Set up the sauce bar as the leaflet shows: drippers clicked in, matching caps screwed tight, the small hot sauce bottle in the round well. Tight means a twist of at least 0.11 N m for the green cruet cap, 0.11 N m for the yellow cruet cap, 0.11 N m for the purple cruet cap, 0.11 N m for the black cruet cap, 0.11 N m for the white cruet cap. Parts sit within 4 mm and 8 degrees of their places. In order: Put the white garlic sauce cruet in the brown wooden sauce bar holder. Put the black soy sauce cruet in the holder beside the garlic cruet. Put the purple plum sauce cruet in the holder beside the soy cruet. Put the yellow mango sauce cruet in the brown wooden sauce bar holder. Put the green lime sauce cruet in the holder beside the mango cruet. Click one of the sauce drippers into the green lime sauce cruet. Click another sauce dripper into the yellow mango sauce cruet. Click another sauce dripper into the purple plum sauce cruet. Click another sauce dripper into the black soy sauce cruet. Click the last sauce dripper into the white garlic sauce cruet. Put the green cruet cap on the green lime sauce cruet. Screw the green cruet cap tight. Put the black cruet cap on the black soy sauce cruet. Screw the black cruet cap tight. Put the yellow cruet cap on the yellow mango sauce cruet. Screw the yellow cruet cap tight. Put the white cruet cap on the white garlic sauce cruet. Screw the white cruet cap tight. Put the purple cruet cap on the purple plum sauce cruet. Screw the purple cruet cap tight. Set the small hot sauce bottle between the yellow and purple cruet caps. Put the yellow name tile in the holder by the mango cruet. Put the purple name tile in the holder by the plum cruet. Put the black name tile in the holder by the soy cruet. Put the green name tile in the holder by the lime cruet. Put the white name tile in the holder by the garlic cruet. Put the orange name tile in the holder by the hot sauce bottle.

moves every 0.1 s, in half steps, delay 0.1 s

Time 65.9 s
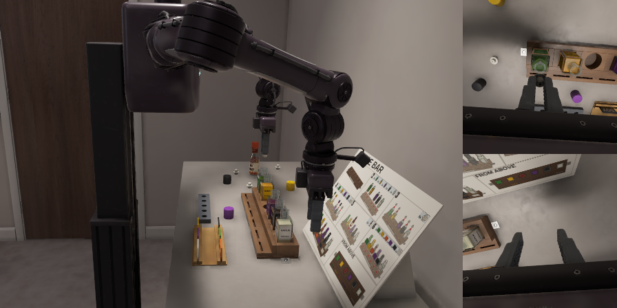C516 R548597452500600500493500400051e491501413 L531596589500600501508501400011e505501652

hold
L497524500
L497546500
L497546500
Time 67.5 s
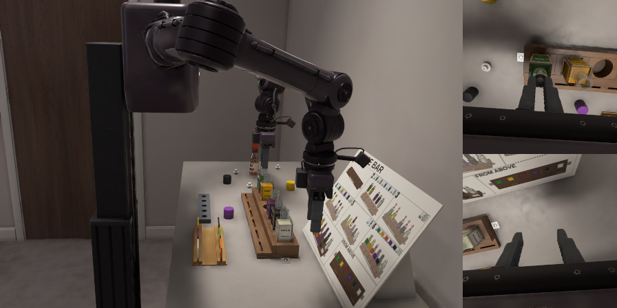C516 R548598452500600500493500400051e491501413 L532608589500600500508500400011e507507651

hold
hold
hold
L498504501
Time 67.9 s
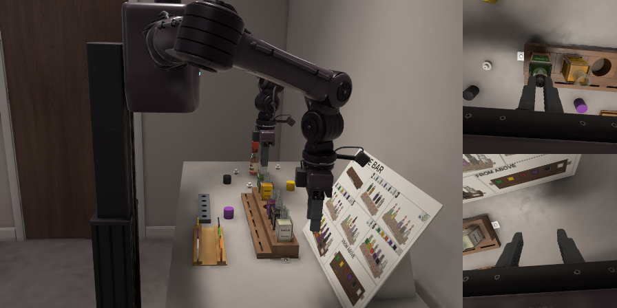C516 R547597452500600500493500400051e491501413 L531608589500600500508500400011e507507651

L498508501
L498508501
L497504502500500500517
hold
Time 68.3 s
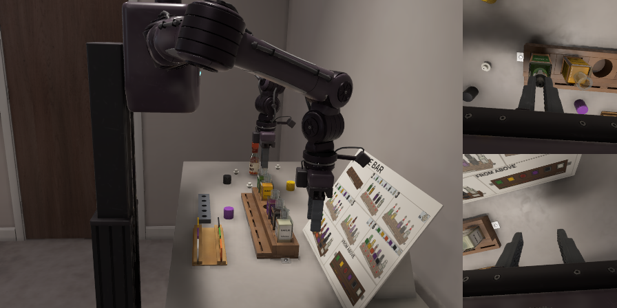C516 R548597452500600500493500400051e491501413 L532609589500600500508500400011e508508651

hold
hold
L498502501
hold
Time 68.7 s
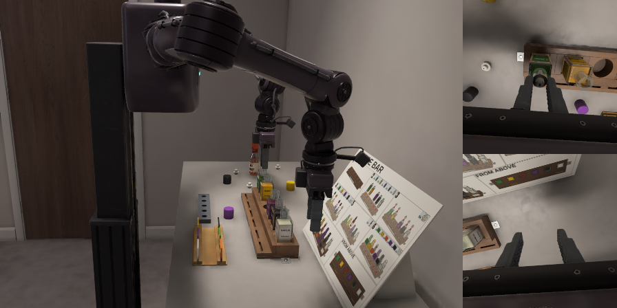C516 R548597452500600500493500400051e491501413 L532609589500600501508500400026e507508651

hold
hold
L495470504e498480504
L493446510500500500504e488468514
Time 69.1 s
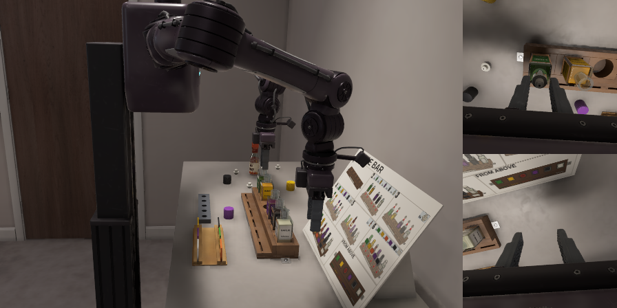C516 R548597452500600500493500400051e491501413 L531607589500600500508500400028e507506651

Re507502502 L487454535
L479480561
L474518575
L476548577
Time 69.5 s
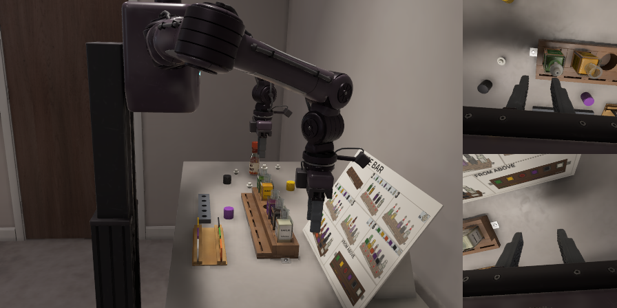C516 R547597452500600500493500400051e491501413 L528603600500600500508500400032e496504660

L474564575e447516530
L476566571e453514524
L478564567e458516517
L478562560
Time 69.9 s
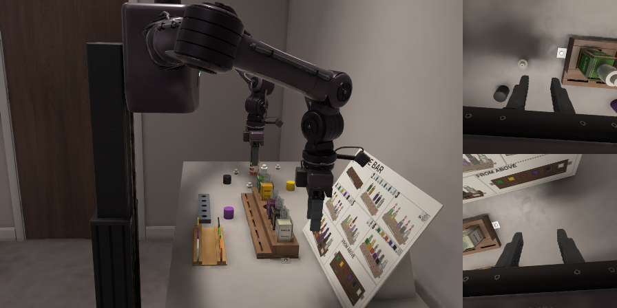C516 R548597452500600500493500400051e491502413 L523617616500600500508500400032e484508665

L484552542
L491540524e488522504
L496522511499500498500
hold
